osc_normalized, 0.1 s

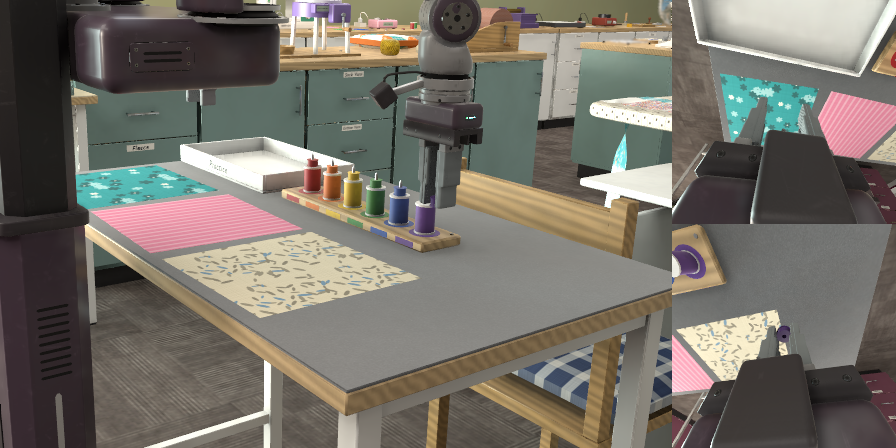R 291 -312 117, 0 0 -100, -1 -100 0, 19. L 312 362 159, 0 0 -100, -1 -100 0, 46. Base. Camera -456 -1074 378, 58 76 -28, 80 -60 3

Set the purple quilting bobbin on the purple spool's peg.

[0.070, 0.092, 0.000, 0.000, 0.000, 0.000, 0.66, -0.003, 0.001, 0.001, 0.000, 0.000, 0.000, 0.02, 0.000, 0.000, 0.000]
